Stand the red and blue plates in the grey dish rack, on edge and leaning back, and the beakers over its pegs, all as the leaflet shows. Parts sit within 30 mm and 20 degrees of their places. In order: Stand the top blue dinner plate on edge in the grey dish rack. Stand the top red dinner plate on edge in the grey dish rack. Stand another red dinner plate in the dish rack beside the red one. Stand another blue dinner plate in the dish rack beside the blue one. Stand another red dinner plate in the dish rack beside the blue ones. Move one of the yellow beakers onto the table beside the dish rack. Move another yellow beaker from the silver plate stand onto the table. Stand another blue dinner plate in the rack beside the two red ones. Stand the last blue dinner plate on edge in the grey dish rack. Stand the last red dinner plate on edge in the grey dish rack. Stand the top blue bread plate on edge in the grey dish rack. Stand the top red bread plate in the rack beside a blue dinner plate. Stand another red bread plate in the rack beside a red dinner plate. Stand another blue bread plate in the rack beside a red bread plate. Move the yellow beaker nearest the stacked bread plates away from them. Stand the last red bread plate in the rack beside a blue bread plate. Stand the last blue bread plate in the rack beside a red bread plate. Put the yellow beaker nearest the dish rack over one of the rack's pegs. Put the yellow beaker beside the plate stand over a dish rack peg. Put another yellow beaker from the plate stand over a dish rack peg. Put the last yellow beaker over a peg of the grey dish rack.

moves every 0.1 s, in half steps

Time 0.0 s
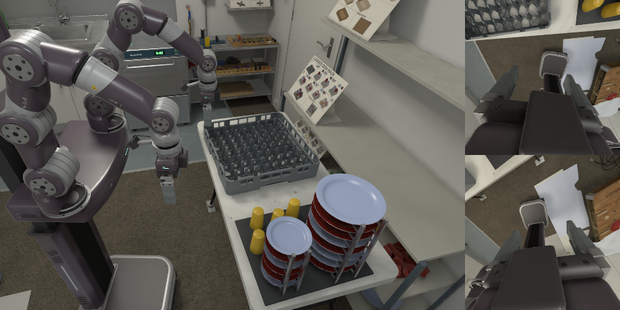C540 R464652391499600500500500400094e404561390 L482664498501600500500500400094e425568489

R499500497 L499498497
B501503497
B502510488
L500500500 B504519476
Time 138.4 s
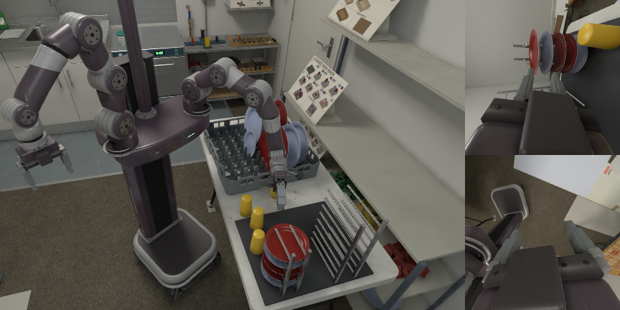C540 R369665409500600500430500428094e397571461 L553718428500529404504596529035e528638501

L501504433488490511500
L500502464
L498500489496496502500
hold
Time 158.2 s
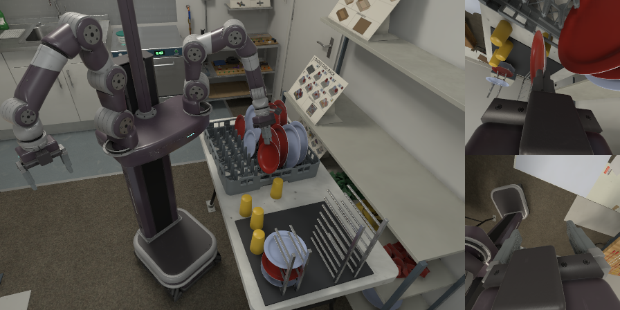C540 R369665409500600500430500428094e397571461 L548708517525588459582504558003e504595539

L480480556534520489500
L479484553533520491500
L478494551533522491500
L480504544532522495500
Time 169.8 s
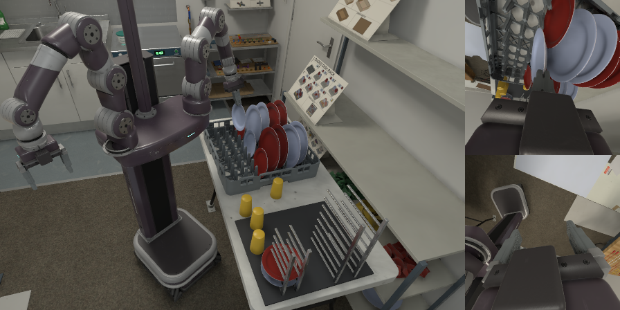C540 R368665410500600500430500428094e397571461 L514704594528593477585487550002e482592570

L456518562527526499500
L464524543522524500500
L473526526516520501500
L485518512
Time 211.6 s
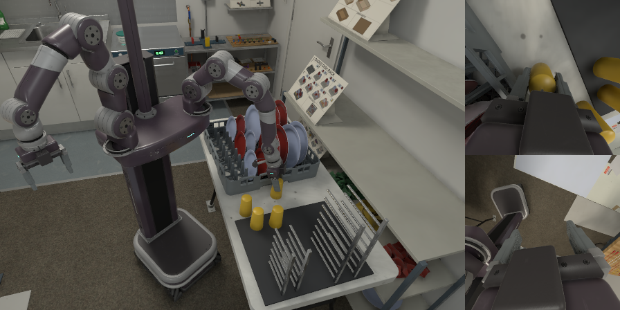C540 R369665409500600500430500428094e397572462 L564756493529595488461500408050e527635509

L499500502500498500460
L499500502500500500490
L497498501500500500490
L500498500500500500490
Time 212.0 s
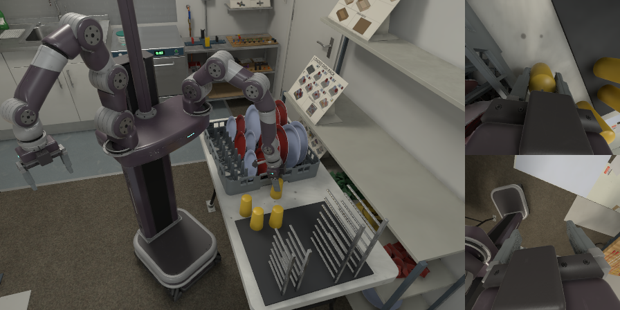C540 R369665409500600500430500428094e397572462 L564756493528595488462500408049e527635509

hold
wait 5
L496498502
hold
L499498502
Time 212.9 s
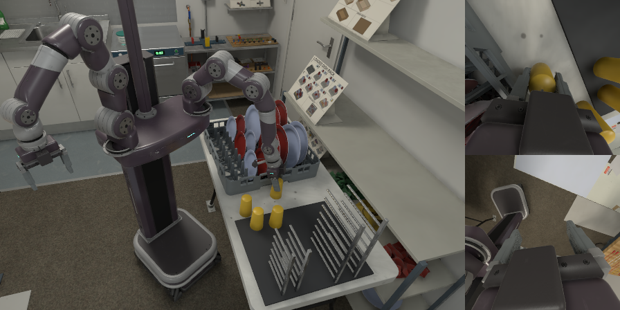C540 R369665409500600500430500428094e397572462 L564756493528595488462500408049e527635509

hold
hold
L499476502
L499454502499498497500
L498438503494492491500
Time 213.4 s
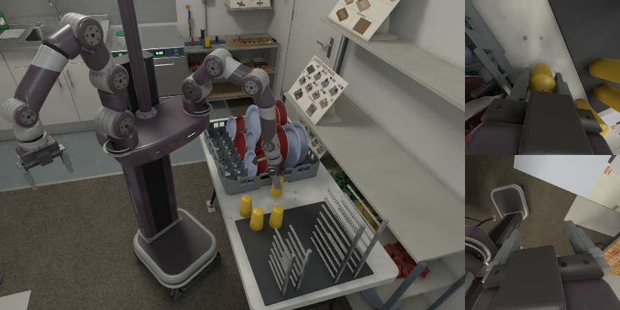C540 R369665409500600500430500428094e397572462 L564750493530595488463500407049e525631510

L498432506489486483500
L498422511487482477500
L497416515484478473500
L495412523483478472500
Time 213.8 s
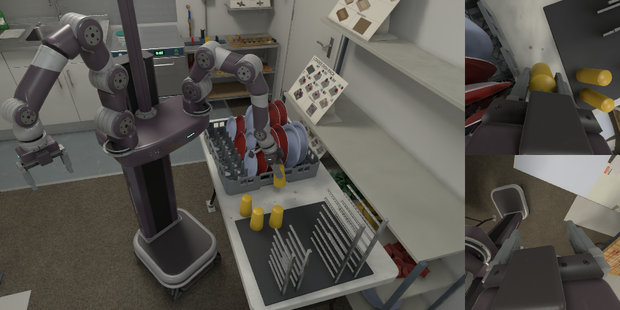C540 R369665409500600500430500428094e397572462 L564736495545588484473496404049e518618513

L491412528482476473500
L491410535482476473500
L492410541483476472500
L492408548483476472500
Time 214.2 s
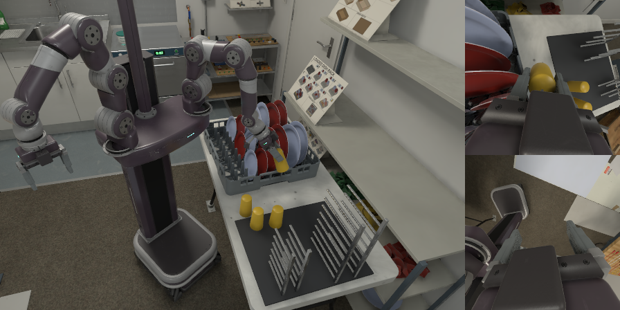C540 R369665409500600500430500428094e397572462 L562717502564575482488487402049e508606519

L493410553484474473500
Re499500502 L496412564486472474500e463452531
Re500502500 L499416574485470476500e481454528
Re500504500 L504424589486468478500e496458531
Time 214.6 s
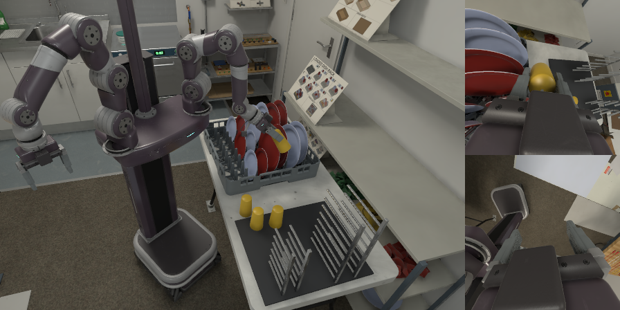C540 R368665409500600500430500428094e397572462 L560696517580559489505475403049e500596526

Re502504501 L507436601489464481500e503464535
L507456613492462487500e498476539
L504476618493460496500e493484543
Re498500499 L496490622494460506500e492486545
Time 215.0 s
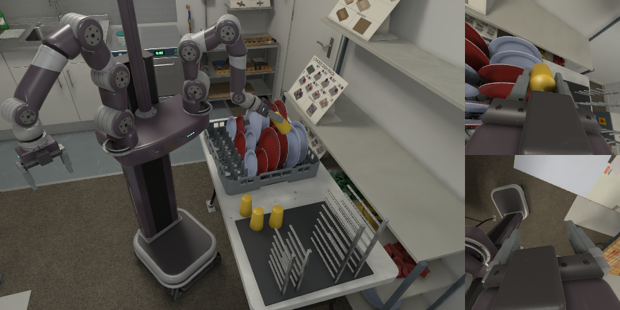C540 R369665409500600500430500428094e398572462 L561688540584553507528468409049e499590534

L487500617494460513500
L477510607493464517500
L469514594493466522500
L456520577490468527500
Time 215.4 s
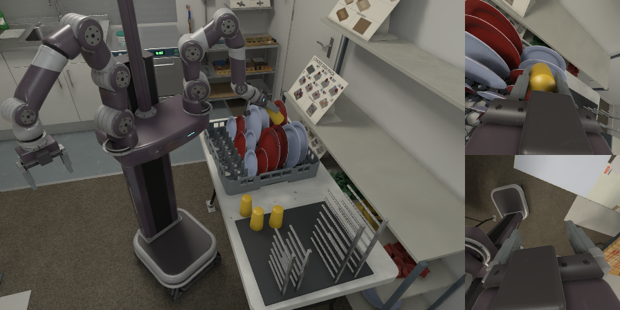C540 R369665410500600500430500428094e398572462 L556690561573564523552469421049e496587542

L445522562490470529500
L431524546489474531500
L425526534486476532500
L420530533485476531500
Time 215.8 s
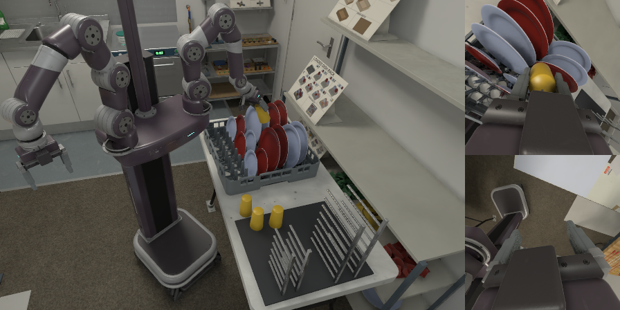C540 R369665410500600500430500428094e398572462 L542696570553580527571475435049e492584546

L420534538486474532500
L422536552488472528500
L422536563489468524500
L418530573492466519500
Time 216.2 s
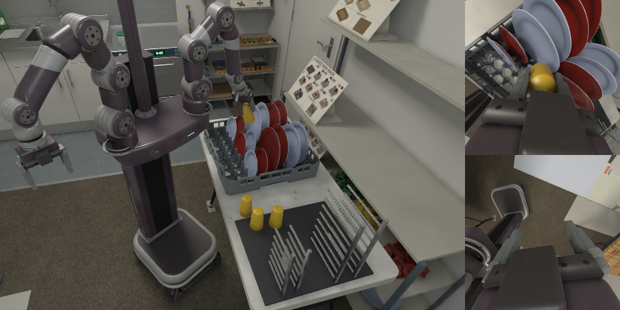C540 R369665410500600500430500428094e398572462 L526703581533590528586483453049e491584552

L412524578494462516500
L404518573498462513500
L396518566499462512500
L395528553499466512500
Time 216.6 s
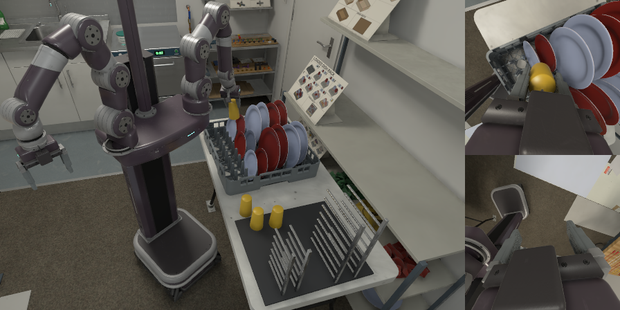C540 R369665410500600500430500428094e398572462 L506707596518593531597489477049e487586562

L397544540498468513500
L406562529498470513500
L422574520498474513500
L442574512498480511500
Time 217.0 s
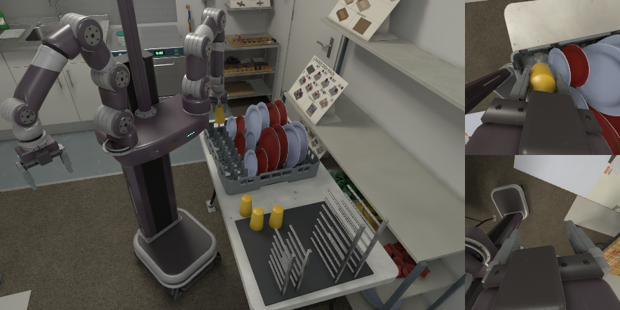C540 R368665410500600500430500428094e398572462 L488721602504595532600497495049e484595577

L463562505497486508500
L481536499
L495514497501498503500
hold
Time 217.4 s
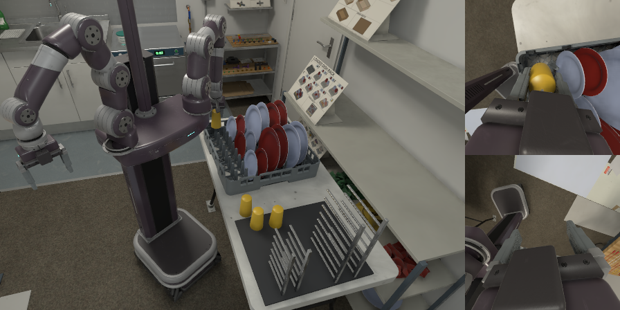C540 R368665410500600500430500428094e398572462 L484727602500595531600500500049e484603584

hold
hold
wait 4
L502498497
hold
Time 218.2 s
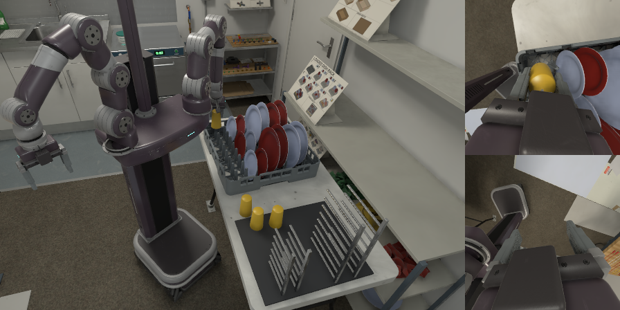C540 R368665410500600500430500428094e398572462 L485727602500595531600500500049e484603584

L501500498
hold
L500504500
L498526503
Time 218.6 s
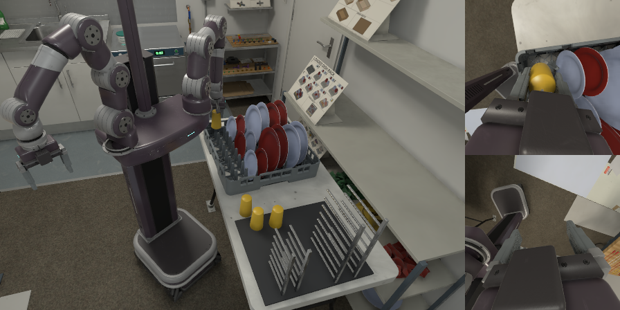C540 R368665410500600500430500428094e398572462 L485728602500595531600500500049e485603584

L497552505
L498568503
L499570502
L499562497
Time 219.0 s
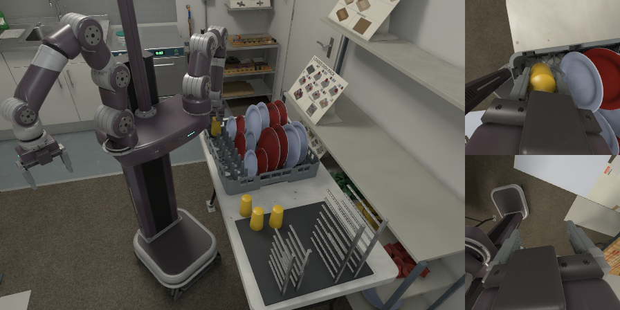C540 R369665410500600500430500428094e398572462 L484741603500595531600500500049e486617591

L499552497
L499538497
L499526497500500500517
L501512498
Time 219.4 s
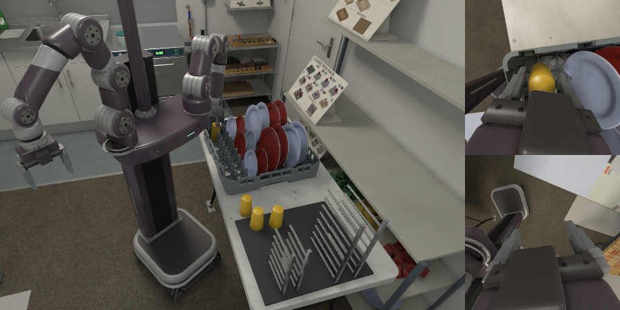C540 R368665410500600500430500428094e398572462 L484750603500595531600500500065e487626594

hold
hold
hold
hold
hold
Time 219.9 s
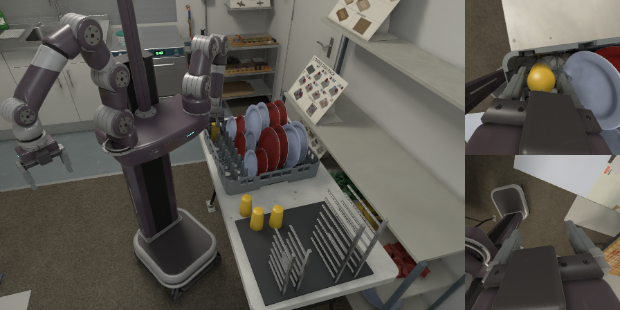C540 R368665410500600500430500428094e398572462 L484750603500595531600500500065e487627595

R501494498 L502476489
R500490500 L503448481
R501492498 L511424469502506501500
L519416460503516499500
